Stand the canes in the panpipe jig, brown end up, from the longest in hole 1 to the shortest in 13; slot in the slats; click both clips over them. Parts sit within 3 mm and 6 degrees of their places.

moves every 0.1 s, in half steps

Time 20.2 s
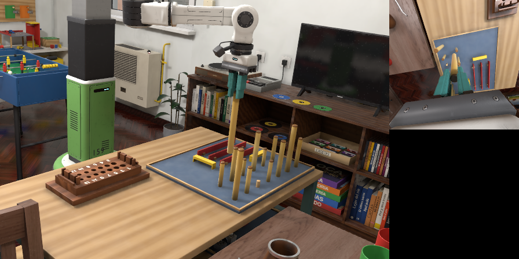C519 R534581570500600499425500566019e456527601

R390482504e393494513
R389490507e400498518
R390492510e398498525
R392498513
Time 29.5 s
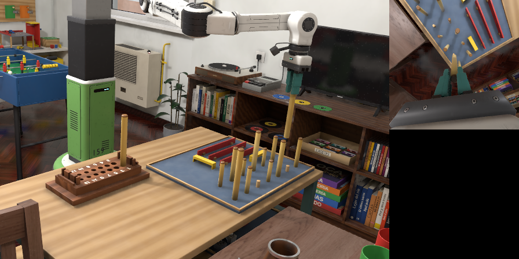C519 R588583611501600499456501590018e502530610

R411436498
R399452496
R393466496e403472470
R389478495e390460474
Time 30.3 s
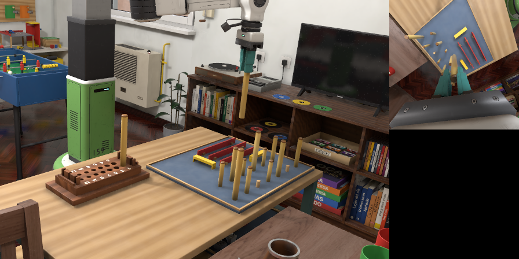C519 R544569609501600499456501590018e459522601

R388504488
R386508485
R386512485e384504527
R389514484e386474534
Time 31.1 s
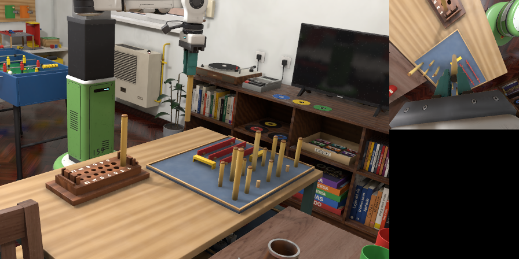C519 R500574603501600500456500590018e412524615

R392520483
R390520482e415512572
R391522478e426508571
R394526475e437512569
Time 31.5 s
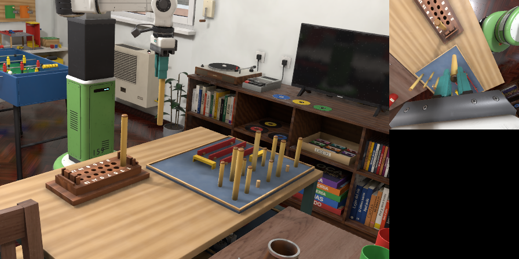C519 R477578599501600500456500590018e394527630

R397532474
R401536467
R406544460
R417554452
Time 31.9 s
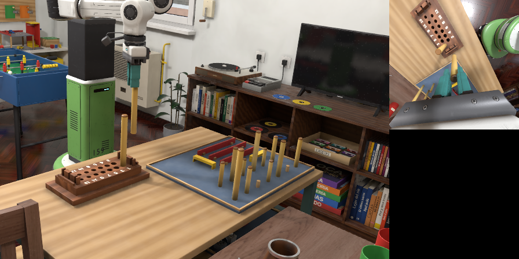C519 R453587592501600500456500590018e384532643

R431562448e494526517
R454572450e506532500
R473572456e511532493
R490562473
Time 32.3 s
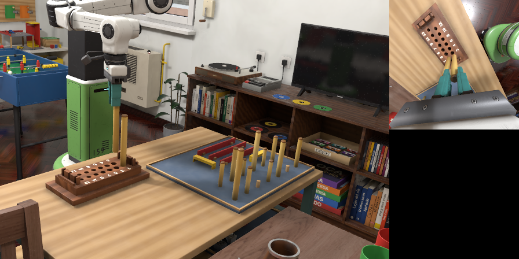C519 R443600582500600501456500590018e384539645

R500544489
R503522499
hold
hold
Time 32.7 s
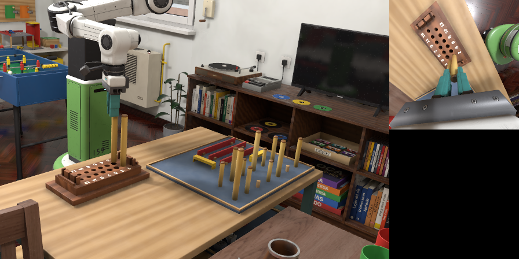C519 R442607580500600500456500590018e385542644

hold
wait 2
R503498499
hold
hold
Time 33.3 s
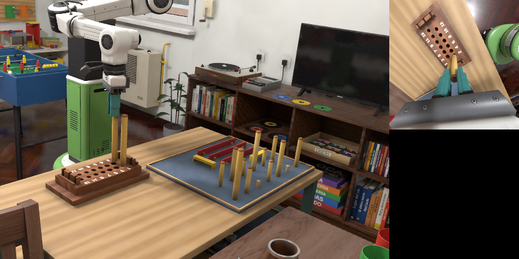C519 R442607580500600500456500590018e385542644

hold
R497502501
R497504501
R497504501
R500504500
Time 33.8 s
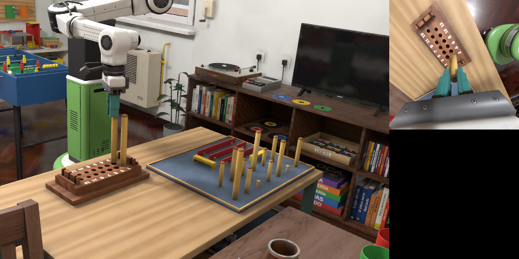C519 R442608580500600500456500590018e385542644

R500508500
R500514500
R500520500
R500524500
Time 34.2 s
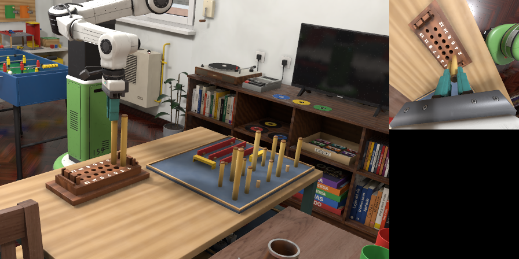C519 R442612580500600500456500590018e386544645

R500526500
R500526500
R502516501
R502506501
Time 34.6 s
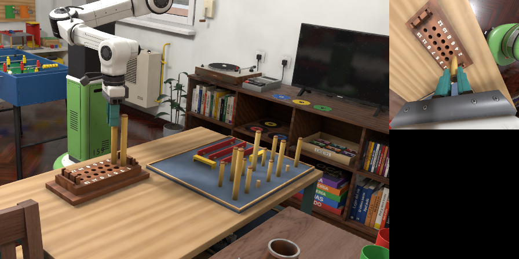C519 R442616580500600500456500590018e386547645

hold
hold
R500502500500500500510
R500502500500500500506
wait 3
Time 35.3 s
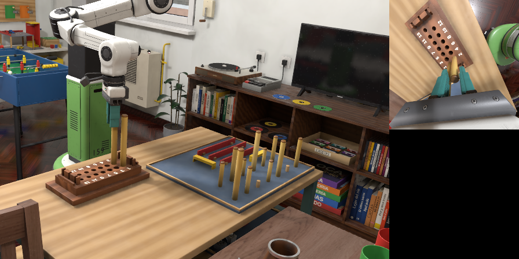C519 R442616580500600500456500590024e386547645

hold
R500488500
R500468500
R503444499500500500514
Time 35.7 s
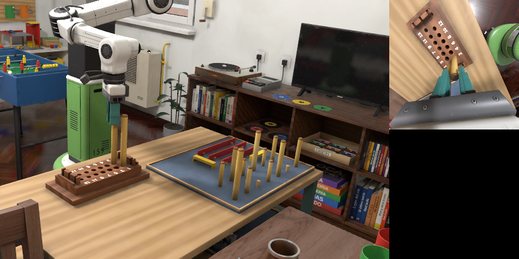C519 R442614580500600500456500590024e386545645

R507422498500498500500
R527416490500492500500
R554428479502486501500e524454451
R580448471502482501500e543460432
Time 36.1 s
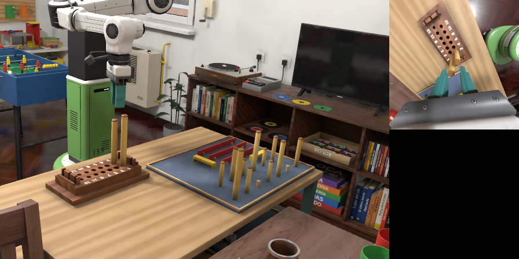C519 R448597578500600500452500588034e388537639

R592464469500478500500
R598476469500478500500
R602486470500478500500
R604492469500478500500
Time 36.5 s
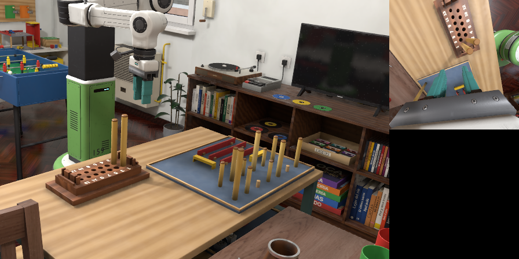C519 R468592571500600500438500579038e401533624

R602496470500478500500e578496441
R604498471498478499500e581494446
R604500471498478499500e583494451
R604504471500480500500e591498454
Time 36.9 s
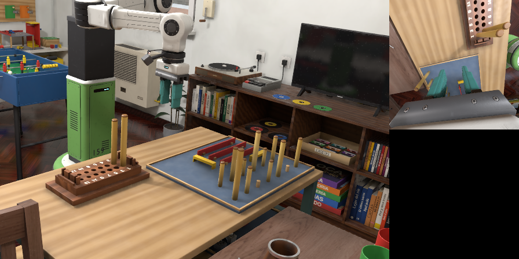C519 R488591565500600500428500569038e418532612

R602504470500480500500e593496459
R604506471498478499500
R603508473498478499500
R603512473499478497500
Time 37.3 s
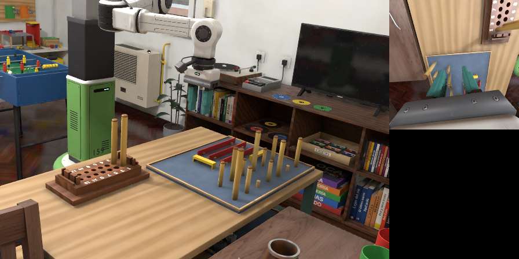C519 R512593559499600500417499555038e439532604

R599516471499478497500
R597526471498478499500e610504488
R597536473498478499500e614508496
R587548476498478499500e606518506
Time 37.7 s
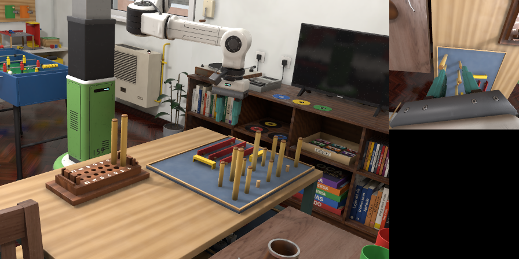C519 R533598553500600500409500541038e463533601

R568562482498480499500e592530511
R543564488498486499500e566530511
R519554494
R503534497
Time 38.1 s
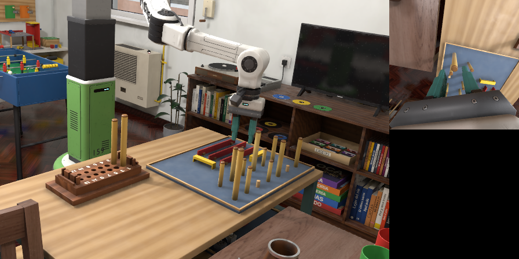C519 R544610550500600500405500532038e478539604

hold
R498504499500500500500
hold
hold
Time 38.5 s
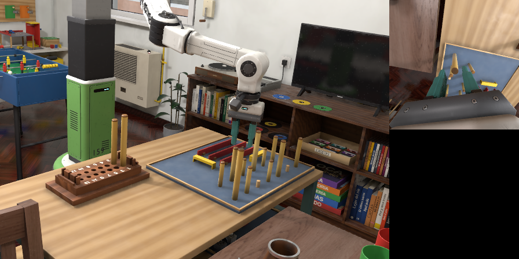C519 R544612550500600500405500531038e478540604

R499510502
R497522501
R497528501
R500528500498498499462
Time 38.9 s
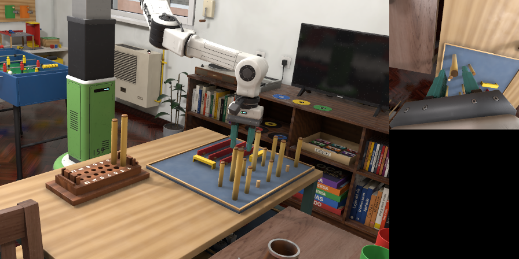C519 R543616550500600500405500532038e479542605

R500526500
R500520500
R500510500
hold
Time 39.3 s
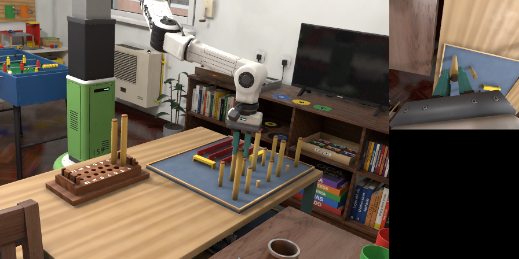C519 R543620550500600499405500531019e479545605

hold
hold
hold
R497500501
hold
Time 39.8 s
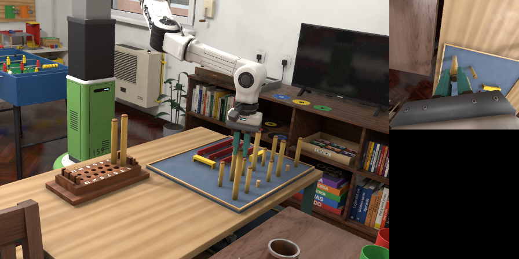C519 R543620550501600499405501531018e479545605

hold
hold
R500482500
R499460502
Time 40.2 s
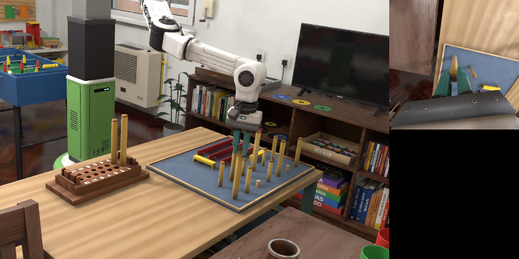C519 R543618550500600499405501531018e478544605

R496434501e484460486
R487420502
R459420502
R432432506502500501500
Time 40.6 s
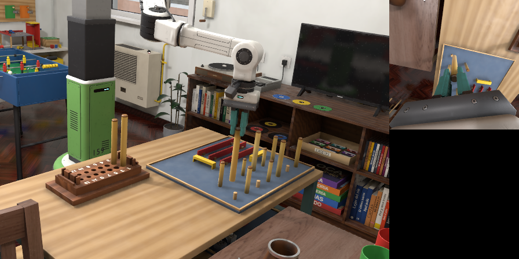C519 R539605550500600499405501531018e471536602

R411446507
R402458508e399476498
R395468508
R394476507
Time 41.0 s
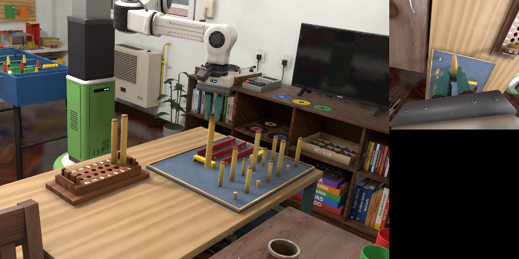C519 R520595552500600499405500531018e449532602

R394482507
R392484506
R392488506e412490526
R392490506e415492531
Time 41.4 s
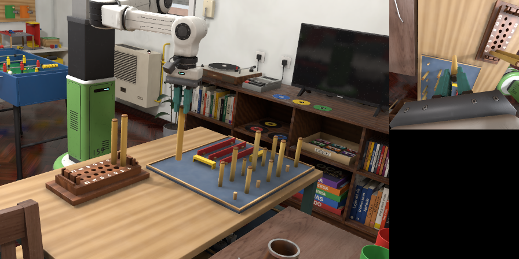C519 R497592553500600499405500531018e429531607

R393494509e420494533
R394498511e420498540
R395502516e423498543
R395506522
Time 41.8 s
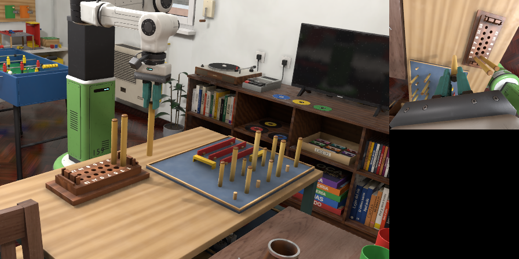C519 R472591556500600499405500531018e412530615

R398512530
R402520537
R412532550e434516561
R427544557e439518563
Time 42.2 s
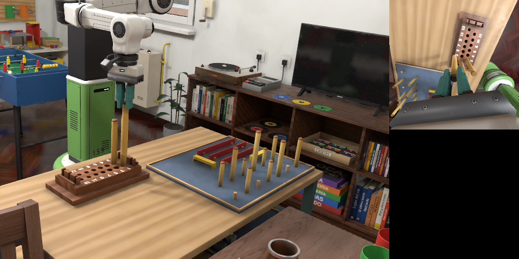C519 R452597565500600500405500531018e397533628

R452556551
R473564539
R488556521
R495540507500502500500
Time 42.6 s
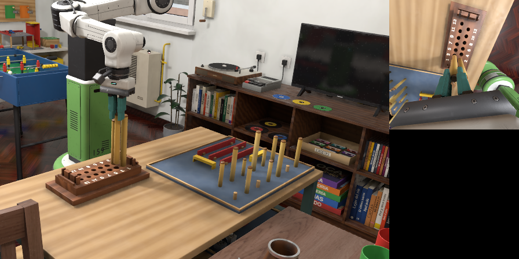C519 R447608572500600500405500531018e390539636

R500520500
hold
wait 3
R500502500
R500506500
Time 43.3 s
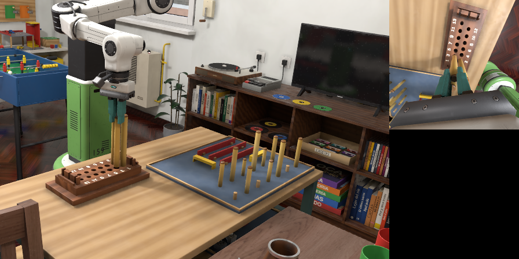C519 R447611572500600500405500532018e391541636

R500512500
R498518499
R500524500
R500528500
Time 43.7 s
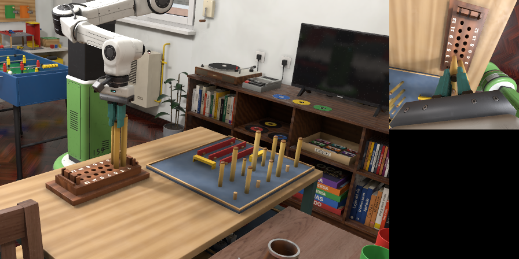C519 R447614572500600500405500532018e391543637

R502526501
R500516500
hold
hold
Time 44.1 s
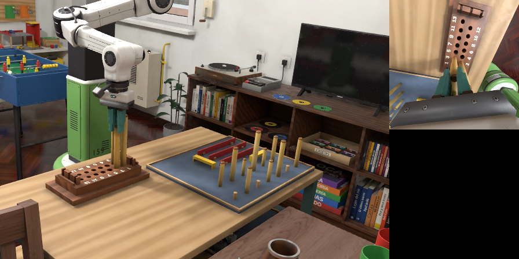C519 R447618572500600500405500531018e392545637

R500500500499500502510
R500500500499500502506
hold
hold
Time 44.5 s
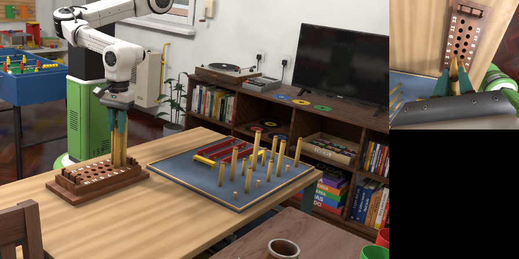C519 R447618572500600500405500531024e392545637

R500496500
R500478500
R502456501500500500515
R509430503500502500500e494458492
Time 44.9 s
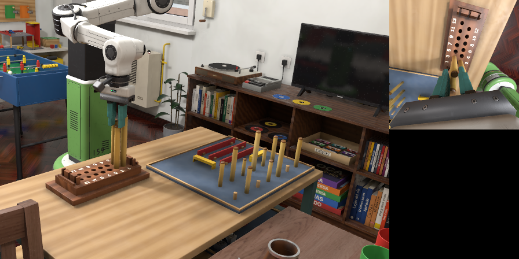C519 R447614572500600500405500532024e391543636

R524414504500504500500e499450485
R550418509500510500500e511456474
R578434515501514498500
R595454521501518498500
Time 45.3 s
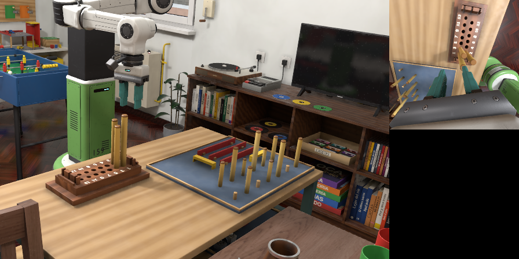C519 R457597574500600499407500538039e393535632

R601470525502520501500
R606482529502520501500
R608490532500520500500
R606494535500520500500e561504454
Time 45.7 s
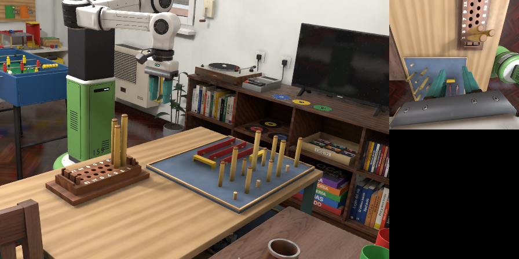C519 R479593579500600500414500551039e404535622

R606498535501520498500e567504454
R606500535501518498500e571504455
R606504535500518500500
R604504535500520500500
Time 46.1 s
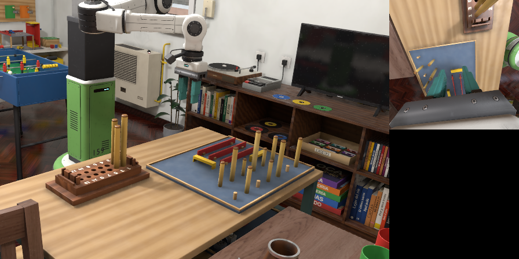C519 R504593588499600500423500564039e419536612

R604504535501520498500
R604506537501518498500
R606508537500518500500e595508472
R606510537500520500500e597506477
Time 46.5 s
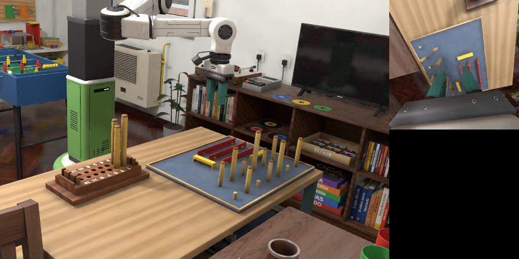C519 R526594595500600500433500574039e438538605

R604512537500520500500
R602518534498520499500
R602526534498520499500
R599536533501520498500
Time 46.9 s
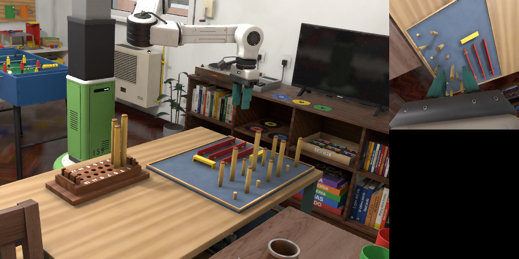C519 R548599603499600500445500583039e460542603

R593548531501520498500e590526511
R578562525500520500500e579530515
R561570519498516499500e559536519
R535562510499510497500e533534516
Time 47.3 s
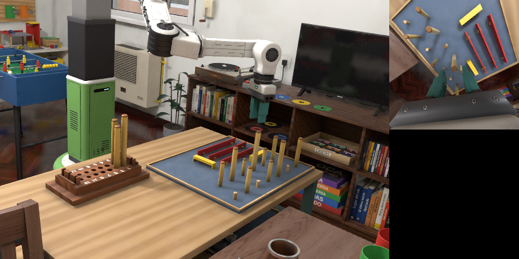C519 R563612608499600500456500590039e477548606

R511546504
R501524498
hold
R498500499
